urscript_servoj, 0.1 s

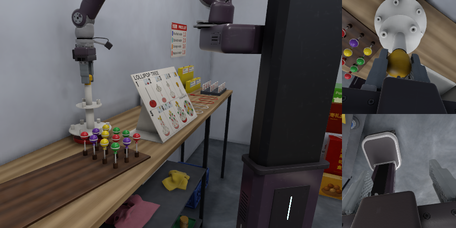R joints 13 25 12 132 0 11 -13, 329 -250 323, 0 0 -100, 0 -100 0, 94. L joints 64 49 27 67 -1 37 11, 263 611 245, -1 -1 -100, 96 -27 -1, 36. Torso joints 981. Base. Camera -768 512 401, 93 -22 -28, -22 -98 3
servoj([0.2226, 0.4333, 0.2067, 2.3072, 0.0006, 0.1956, -0.2233]) # right
rq_move(0) # right
servoj([1.1193, 0.8501, 0.4751, 1.1757, -0.0137, 0.6515, 0.1902]) # left
rq_move(158) # left
set_torso([0.981])
set_base([0.000, 0.000, 0.0000])

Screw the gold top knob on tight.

servoj([0.2182, 0.4323, 0.2054, 2.3068, -0.0038, 0.1986, -0.2145]) # right
servoj([1.1209, 0.8619, 0.4752, 1.1685, -0.0068, 0.6425, -0.2924]) # left
rq_move(254) # left
set_base([0.000, 0.000, 0.0001])
